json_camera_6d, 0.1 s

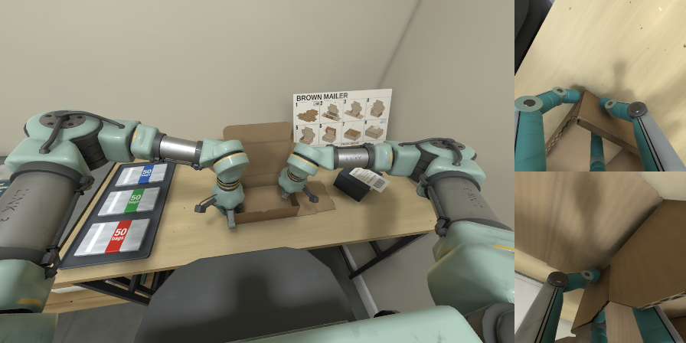R 110 71 654, -6 43 90, -98 12 -12, 2, tips 0 -9 142, -1 5 143, -13 4 146. L -97 136 563, -13 70 70, -96 -27 9, 38, tips 0 6 145, 33 -21 139, -27 -24 151. Base. Camera 531, 0 -70 -72
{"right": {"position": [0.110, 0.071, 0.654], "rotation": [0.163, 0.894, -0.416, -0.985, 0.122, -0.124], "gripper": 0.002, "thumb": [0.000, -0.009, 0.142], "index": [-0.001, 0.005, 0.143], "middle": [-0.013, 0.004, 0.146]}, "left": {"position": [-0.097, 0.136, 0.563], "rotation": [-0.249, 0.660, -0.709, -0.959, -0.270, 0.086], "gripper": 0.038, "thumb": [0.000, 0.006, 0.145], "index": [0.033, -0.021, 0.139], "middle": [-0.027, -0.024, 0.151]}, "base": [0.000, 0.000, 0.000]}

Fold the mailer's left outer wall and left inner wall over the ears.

{"right": {"position": [0.112, 0.079, 0.660], "rotation": [0.159, 0.887, -0.433, -0.986, 0.119, -0.120], "gripper": 0.000, "thumb": [0.000, 0.005, 0.135], "index": [-0.007, -0.006, 0.137], "middle": [-0.010, -0.003, 0.144]}, "left": {"position": [-0.097, 0.137, 0.564], "rotation": [-0.248, 0.652, -0.716, -0.957, -0.277, 0.079], "gripper": 0.023, "thumb": [0.000, -0.015, 0.130], "index": [0.032, -0.019, 0.139], "middle": [-0.020, -0.010, 0.149]}, "base": [0.000, 0.000, 0.000]}
